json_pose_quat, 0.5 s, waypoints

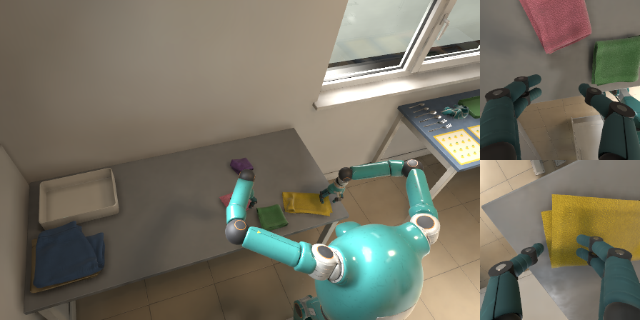R 442 -129 47, 3 10 -99, 31 95 10, 50, tips 0 -34 146, 12 33 147, -12 33 146. L 471 371 158, 0 1 -100, -24 -97 -1, 58, tips 0 38 145, 12 -37 147, -12 -37 147. Base. Camera -354 760 1567, 60 -25 -76, -32 -95 7
{"right": {"position": [0.442, -0.129, 0.047], "rotation": [0.009, 0.156, 0.986, 0.050], "gripper": 0.050, "thumb": [0.000, -0.034, 0.146], "index": [0.012, 0.033, 0.147], "middle": [-0.012, 0.033, 0.146]}, "left": {"position": [0.471, 0.371, 0.158], "rotation": [0.005, -0.993, 0.120, 0.002], "gripper": 0.058, "thumb": [0.000, 0.038, 0.145], "index": [0.012, -0.037, 0.147], "middle": [-0.012, -0.037, 0.147]}, "base": [0.000, 0.000, 0.000]}

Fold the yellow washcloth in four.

{"right": {"position": [0.442, -0.129, 0.021]}, "left": {"rotation": [0.004, -0.993, 0.120, 0.002], "index": [0.012, -0.037, 0.146], "middle": [-0.012, -0.038, 0.147]}}
